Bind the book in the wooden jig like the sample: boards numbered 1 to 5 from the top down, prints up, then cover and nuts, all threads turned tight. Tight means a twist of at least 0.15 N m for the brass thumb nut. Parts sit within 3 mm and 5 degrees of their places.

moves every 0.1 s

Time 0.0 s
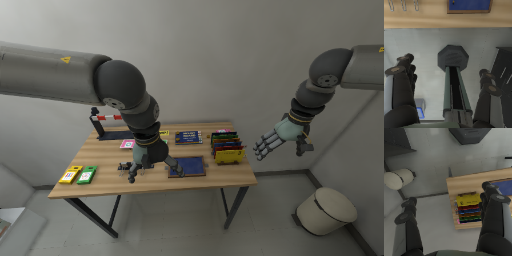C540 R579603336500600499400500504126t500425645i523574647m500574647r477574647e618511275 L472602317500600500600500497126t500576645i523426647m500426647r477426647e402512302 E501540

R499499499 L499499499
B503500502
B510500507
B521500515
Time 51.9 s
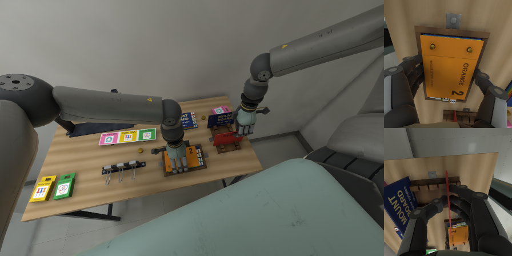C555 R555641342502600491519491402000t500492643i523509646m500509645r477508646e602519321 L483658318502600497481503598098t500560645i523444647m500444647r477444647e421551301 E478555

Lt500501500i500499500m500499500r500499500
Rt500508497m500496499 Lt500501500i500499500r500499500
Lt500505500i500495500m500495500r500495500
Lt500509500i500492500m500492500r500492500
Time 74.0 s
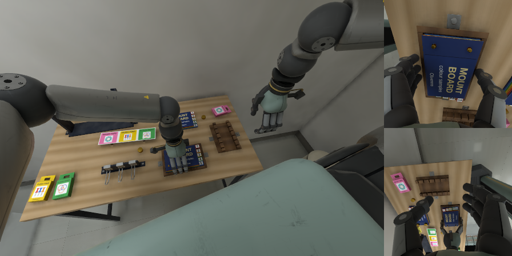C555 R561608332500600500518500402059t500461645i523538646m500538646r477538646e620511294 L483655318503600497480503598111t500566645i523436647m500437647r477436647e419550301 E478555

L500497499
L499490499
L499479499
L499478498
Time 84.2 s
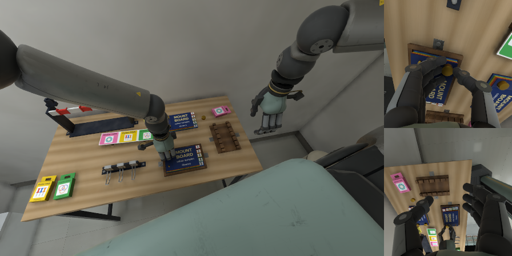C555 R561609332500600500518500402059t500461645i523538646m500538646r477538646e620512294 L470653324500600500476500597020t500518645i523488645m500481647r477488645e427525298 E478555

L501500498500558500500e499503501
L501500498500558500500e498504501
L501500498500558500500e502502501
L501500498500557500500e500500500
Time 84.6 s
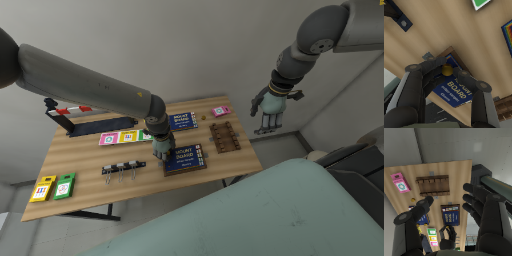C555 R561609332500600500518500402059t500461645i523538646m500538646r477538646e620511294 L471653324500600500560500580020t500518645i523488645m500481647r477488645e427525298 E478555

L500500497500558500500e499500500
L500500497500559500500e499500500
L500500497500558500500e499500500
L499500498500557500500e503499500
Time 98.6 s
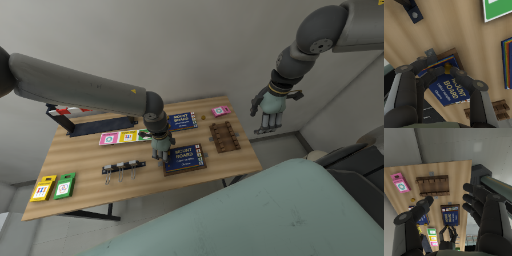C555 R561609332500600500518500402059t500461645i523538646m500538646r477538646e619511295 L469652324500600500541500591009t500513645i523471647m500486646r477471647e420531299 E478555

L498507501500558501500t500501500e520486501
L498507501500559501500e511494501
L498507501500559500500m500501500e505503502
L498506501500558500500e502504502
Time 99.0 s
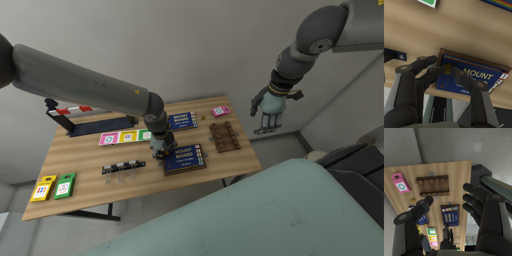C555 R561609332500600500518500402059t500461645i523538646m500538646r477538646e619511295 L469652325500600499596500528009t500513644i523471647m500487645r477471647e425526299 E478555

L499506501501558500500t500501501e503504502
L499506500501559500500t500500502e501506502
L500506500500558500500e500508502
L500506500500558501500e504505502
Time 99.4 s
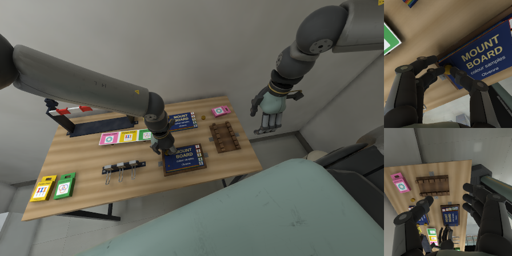C555 R561609332500600500518500402059t500461645i523538646m500538646r477538646e620511295 L470652325500600500584500445009t500513645i523471647m500487645r477471647e425526299 E478555

L499506499500557501500t500500501
L499507499500549501500
L498507499500538500500t500501500
L498506499500522500500
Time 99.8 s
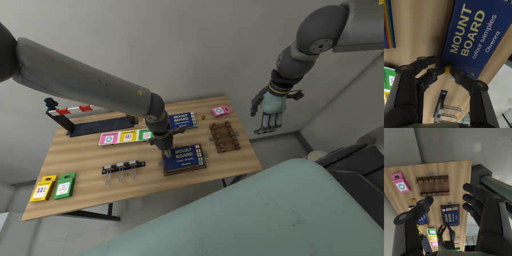C555 R561609332500600500518500402059t500461645i523538646m500538646r477538646e619511295 L470652325500600500534500406009t500513645i523471647m500487645r477471647e429523299 E478555

hold
hold
hold
L498498500
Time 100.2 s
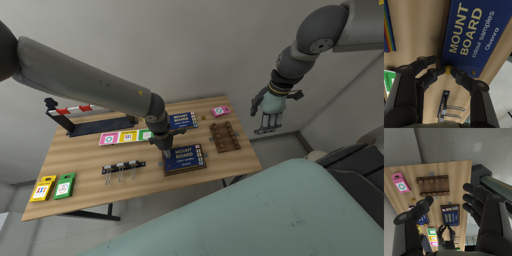C555 R561609332500600500518500402059t500461645i523538646m500538646r477538646e619511295 L470652325500600500531500405009t500514644i523471647m500487645r477471647e429522298 E478555

L498491501500499500500
L498491500501487500500t500499500
L498495498501471500500
L499499497500457500500t500499500
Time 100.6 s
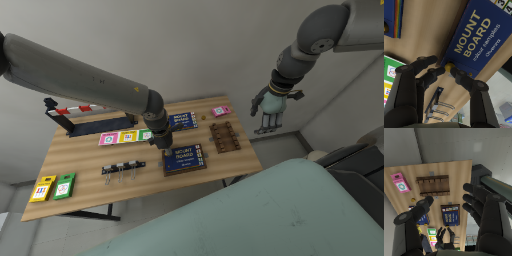C555 R561609332500600500518500402059t500461645i523538646m500538646r477538646e620511294 L470649325500600500551500414009t500514645i523471647m500487646r477471647e427522297 E478555

L499499498500448500500
L499499499500444500500
L498500499500444500500e488516502
L499500498501444500500
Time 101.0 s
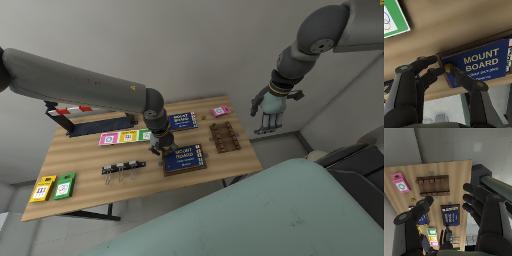C555 R561609332500600500518500402059t500461645i523538646m500538646r477538646e620511294 L469649325500600500599500490008t500513645i523471647m500487646r477471647e420529298 E478555

L499499498501443500500
L499499498500443499500e489515500
L499499498500444499500
L500500497500443500500
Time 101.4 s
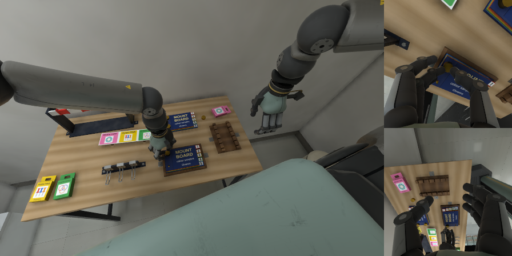C555 R561609332500600500518500402059t500461645i523538646m500538646r477538646e620511294 L469649324500600500572500569008t500513645i523471647m500487646r477471647e415535298 E478555

L500500498500442500500
L500500498500443500500
L499499498500443500500e495514500
L500499497500443500500
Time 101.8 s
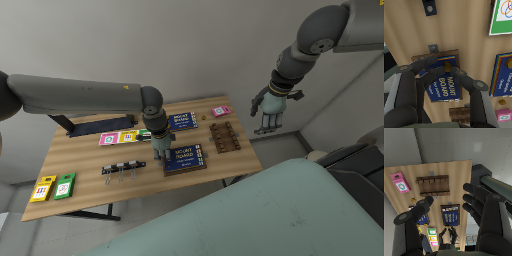C555 R561609332500600500518500402059t500461645i523538646m500538646r477538646e620511294 L469649324500600500505500600008t500513645i523471647m500487646r477471647e411543298 E478555

L501499498500443500500
L501500498500443500500e497513500
L500500498500443500500e500501500
L500499498500443500500
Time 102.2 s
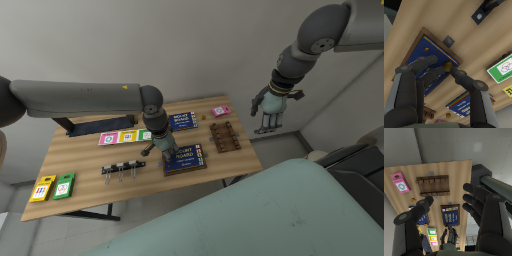C555 R561608332500600500518500402059t500461645i523538646m500538646r477538646e620511294 L469649323500600500420500560008t500513645i523471647m500487646r477471647e410546298 E478555

L501499499500443500500e502499501
L501500499500443500500e502499501
Re499499503 L501499500501443500500e503499501
L500500499500443500500e502501501
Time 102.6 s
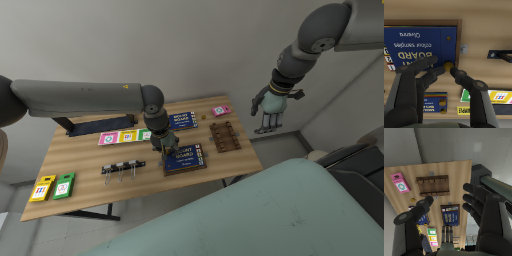C555 R561608332500600500518500402059t500461645i523538646m500538646r477538646e620511294 L470649324500600500401500489008t500513645i523471647m500487646r477471647e410546298 E478555

L500499500500443500500e501498501
L500500499500443500500e502501501
L500499500501444500500
L500499499501452499500e496509499
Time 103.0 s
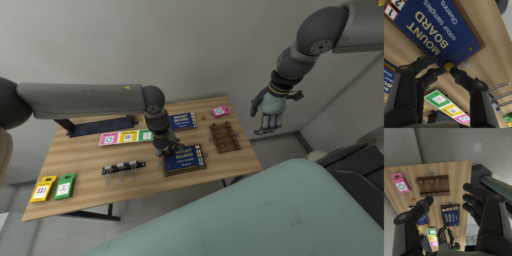C555 R561609332500600500518500402059t500461645i523538646m500538646r477538646e620512294 L470650324499600500451500413008t500513645i523471647m500487646r477471647e410548298 E478555

L499501499500463499500
L499508499500479500500
L500515499500495500500
L501511499500514500500
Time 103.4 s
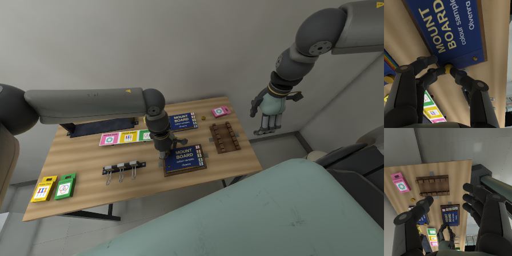C555 R561610332500600500518500402059t500461645i523538646m500538646r477538646e620512295 L470653324500600500472500404008t500513644i523471647m500487646r477471647e410553298 E478555

L500508499500530500500
L500508498500544500500t500501502e505493502
L499508498500553500500t500501503e506489502
L499508498500558500500t500502503
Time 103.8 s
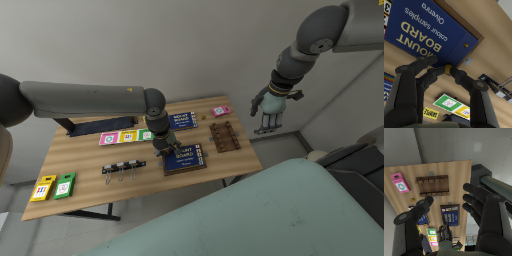C555 R561609332500600500518500402059t500461645i523538646m500538646r477538646e620512295 L470652324499600500418499442008t500512645i523471647m500487646r477471647e412547299 E478555

L499508498500559500500t500502504
L498509498500559499500t500503504
L498509499500559499500
L498509499500558500500
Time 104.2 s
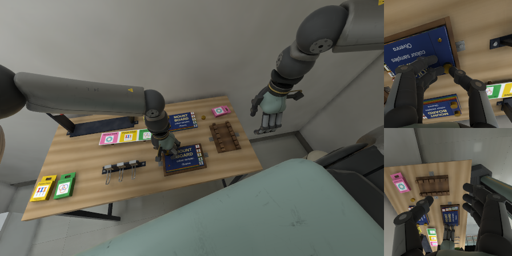C555 R561609332500600500518500402059t500461645i523538646m500538646r477538646e620512295 L470652324500600500401500515008t500511646i523471647m500485646r477471647e414541299 E478555

L498510499500559500500
L499510499500559500500
L498510499499558500500t500504499e512489502
L498510499499559500500t500507498m500502500e514488502
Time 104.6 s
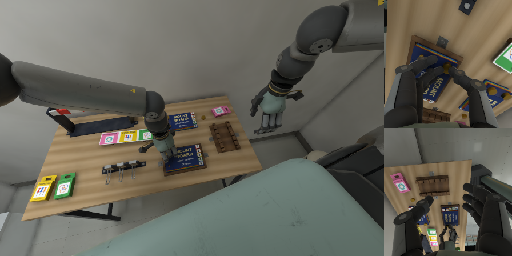C555 R561609333500600500518500402059t500461645i523538646m500538646r477538646e620512295 L469652325500600500456499590008t500510644i523471647m500484646r477471647e418535299 E478555

L498510499499559500500t500509497e515489502
L497509499500559500500t500510499m500501501e515489501
L497508501500559500500t500509501
L497507502500558501500t500505504e512493501
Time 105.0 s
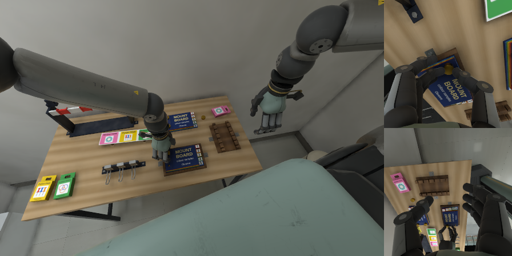C555 R561609333500600500518500402059t500461645i523538646m500538646r477538646e619512295 L469653324500600499541501591015t500519643i523471647m500486644r477471647e423528299 E478555

L498507502501558500500e509500502
L498507502501558500500e501505502
L499506502501559500500e502505502
L500506501500559500500e502505502
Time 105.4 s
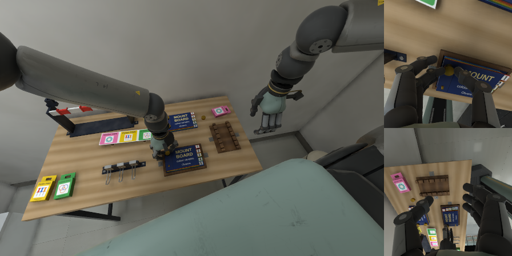C555 R561609332500600500518500402059t500461645i523538646m500538646r477538646e620511295 L469653325499600500596501527017t500522646i523471647m500487643r477471647e425527299 E478555

L501506500500558500500t500499500e501506502
L501506500500558499500e501507502
L501506499500558499500e499508502
L500506498500559500500e502502501
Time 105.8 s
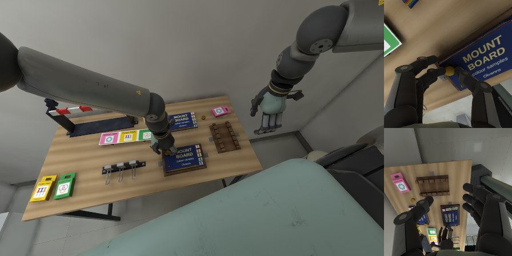C555 R561609332500600500518500402059t500461645i523538646m500538646r477538646e620512295 L470653325500600500583500444017t500523646i523471647m500488643r477471647e425527299 E478555

L500506498500557500500
L500506498499548500500
L499506497499538500500
L499506497500522500500
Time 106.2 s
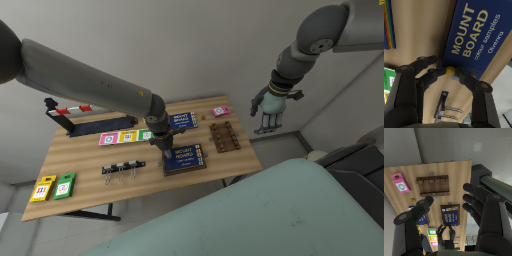C555 R561609332500600500518500402059t500461645i523538646m500538646r477538646e619511295 L470653325500600501534501406017t500523647i523471647m500489643r477471647e429523299 E478555

L498506497500508500500
hold
hold
L498497499499501500500
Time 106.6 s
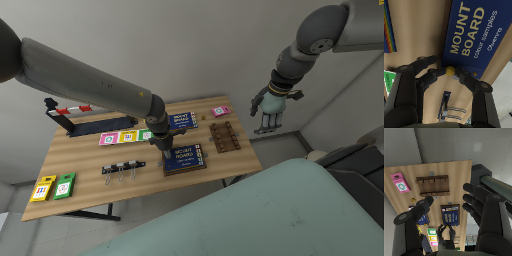C555 R561609332500600500518500402059t500461645i523538646m500538646r477538646e619511295 L470653325500600501531501405017t500523647i523471647m500489643r477471647e430523298 E478555

L498488501499499500500
L499489500500486500500
L499494497500471500500t500499500
L499498496500458500500
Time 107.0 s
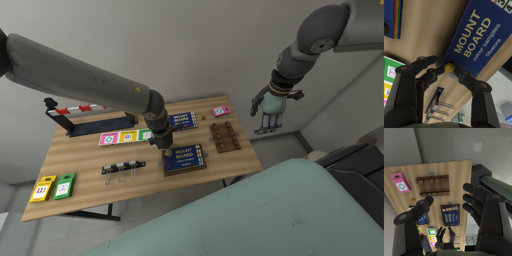C555 R561609332500600500518500402059t500461645i523538646m500538646r477538646e620511294 L470649325500600500558500419018t500521646i523471647m500486646r477471647e428522297 E478555

L499499498501447500500
L498500499501444499500
L498500499500443499500e486514501
L499500499500442500500
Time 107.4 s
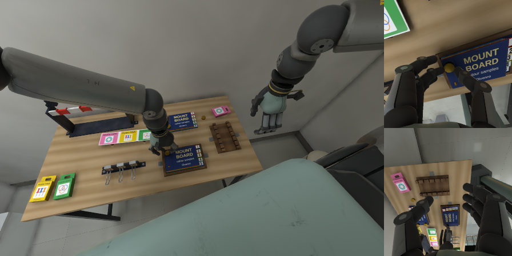C555 R561609332500600500518500402059t500461645i523538646m500538646r477538646e620511294 L469649325500600500599500490018t500521646i523471647m500486646r477471647e421528298 E478555

L500499499500442500500
L499499497500443500500
L498500497500443500500
L499500498500442500500e490516500
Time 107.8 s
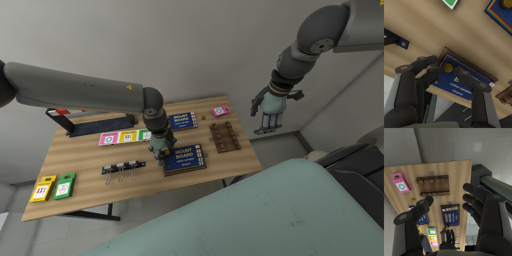C555 R561609332500600500518500402059t500461645i523538646m500538646r477538646e620512294 L469650324500600500572500570018t500521646i523471647m500486646r477471647e415536298 E478555

L500499498500443500500
L500499498501443500500
L500500497501442500500e495514500
L500500497500442500500
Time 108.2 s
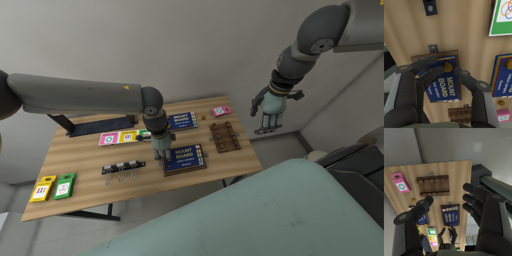C555 R561609332500600500518500402059t500461645i523538646m500538646r477538646e620512294 L469650324500600500492500600018t500521646i523471647m500486646r477471647e412542298 E478555

L501499498500443499500
L501499498500443499500
L500500498500443500500e502503501
L500500499500442500500
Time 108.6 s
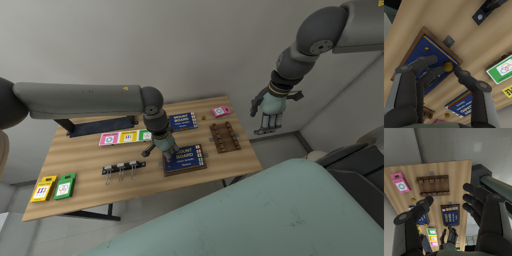C555 R561610332500600500518500402059t500461645i523538646m500538646r477538646e620512294 L470650324500600500419500559018t500521646i523471647m500486646r477471647e410548298 E478555

L501499499500443500500e503497501
L501500498500443500500e503499501
L501499499500443500500e503500501
L500499499500442499500e501502500
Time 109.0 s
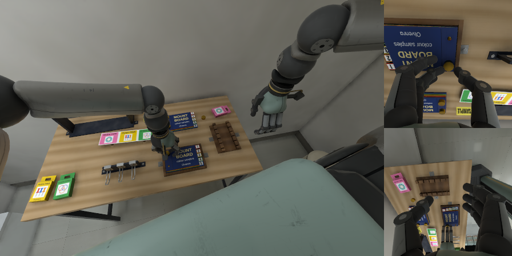C555 R561609332500600500518500402059t500461645i523538646m500538646r477538646e620512294 L470649324500600500403500476018t500521646i523471647m500486646r477471647e410547298 E478555

L500499500500443500500e502498501
L500499500500442500500e503501501
L500499500500443500500
L500500499501452500500e497509500
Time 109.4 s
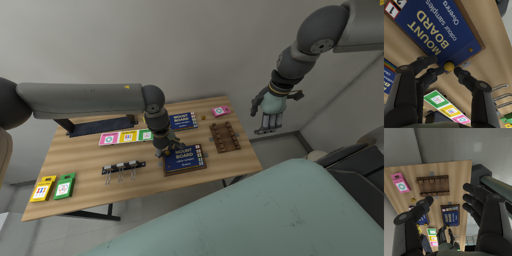C555 R561609332500600500518500402059t500461645i523538646m500538646r477538646e620512294 L470650324500600500454500411018t500521646i523471647m500486646r477471647e410548298 E478555

L499501499501463500500
L500508499500479499500
L500516499500495499500
L499513499500514500500
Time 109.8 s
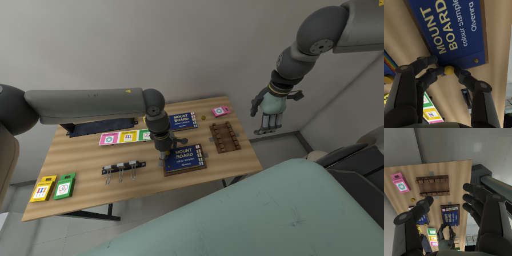C555 R561609332500600500518500402059t500461645i523538646m500538646r477538646e620512294 L470654324500600500475500403021t500523647i523471647m500484646r477471647e410553298 E478555

L499505498500530501500
L498503498501544501500m500502499e506489502
L498503499501555500500
L497503499500558500500
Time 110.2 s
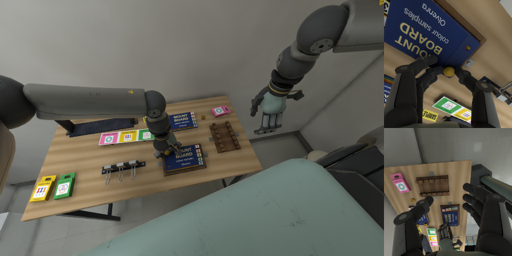C555 R561609332500600500518500402059t500461645i523538646m500538646r477538646e620512295 L470654324500600500419500442021t500522646i523471647m500484646r477471647e412548299 E478555

L497503500500559500500
L497502499500560500500m500501500
L498502497500560500500i500502501
L498502495500560501500i500504501
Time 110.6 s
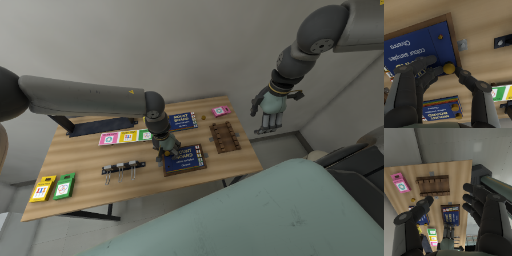C555 R561609332500600500518500402059t500461645i523538646m500538646r477538646e620511294 L470654324501600500403501525022t500522647i523469646m500483646r477471646e414543299 E478555

L497502496501559501500t500500501i500506501r500498501e512485502
L496503497501560501500i500506501m500502499r500499500e512481501
L495503498500560501500
L495504499500559501500i500499500
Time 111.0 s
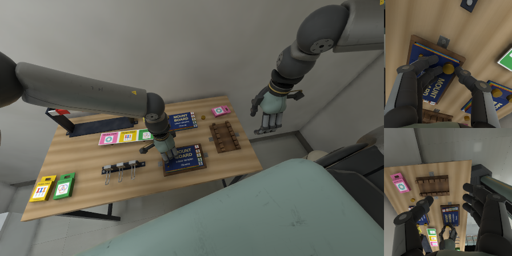C555 R561609332500600500518500402059t500461645i523538646m500538646r477538646e619511294 L470654324501600499459501591024t500523648i523473647m500482647r477470647e418535299 E478555

L495504500501560501500t500501501i500497499m500502499
L494504501501559501500t500502502i500495499e516485501
L494504501501559501500m500502500e517483500
L496505501501558500500t500500501i500499500r500499501e518486500
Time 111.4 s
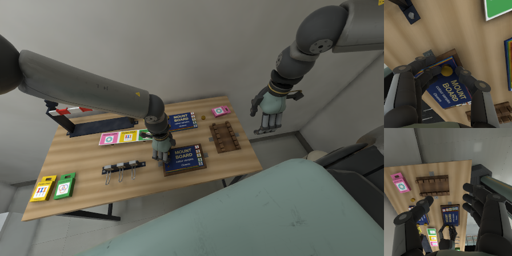C555 R561609332500600500518500402059t500461645i523538646m500538646r477538646e619511295 L469654325500600500543500590028t500525649i523468646m500479646r477471646e424528299 E478555

L498505501501558500500i500502501r500498502e512496501
L500505500500558500500e502505502
L501506498500557500500r500498501e502506502
L503506494500551500500i500501500m500501500r500496501e501507502
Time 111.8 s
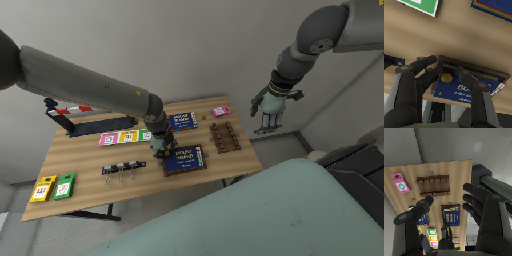C555 R561609332500600500518500402059t500461645i523538646m500538646r477538646e620511294 L469654327500600502595499531024t500524649i523470647m500482646r477470647e427526298 E478555

L504504489499542501500r500499500e496513503
L504496485497527501500e490511501
L503487482r500501500e491500498
L502487480497492500500r500501499
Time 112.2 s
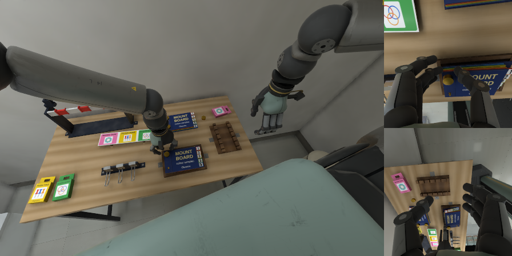C555 R561609331500600500518500402059t500461645i523538646m500538646r477538646e620512292 L469650327500600503600500505022t500522649i523470647m500482646r477470647e422527296 E478555

L501493482497471500500
L501499485497456499500
L501502489497450499500
L501502493498464499500
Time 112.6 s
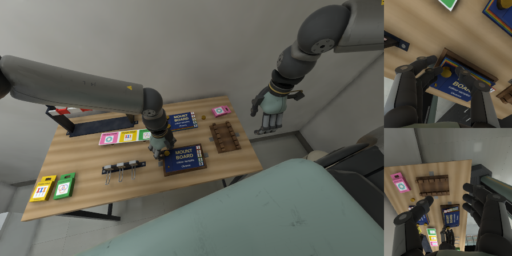C555 R561609332500600500518500402059t500461645i523538646m500538646r477538646e620512294 L469649324500600501576499565025t500524649i523470647m500482646r477471646e417532298 E478555

L501500497499486500500
hold
hold
L499500498500475500500e499506501
